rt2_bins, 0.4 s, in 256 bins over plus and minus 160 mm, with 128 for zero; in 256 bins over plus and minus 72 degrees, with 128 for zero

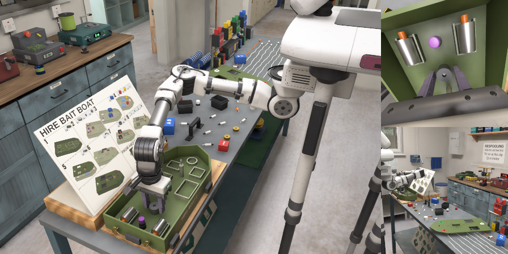R 504 458 42, -1 -1 -100, 100 1 -1, 43. Base. Camera 76 1023 790, 39 -74 -55, -89 -45 -2

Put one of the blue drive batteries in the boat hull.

0 128 128 138 128 128 128 159 128 128 128
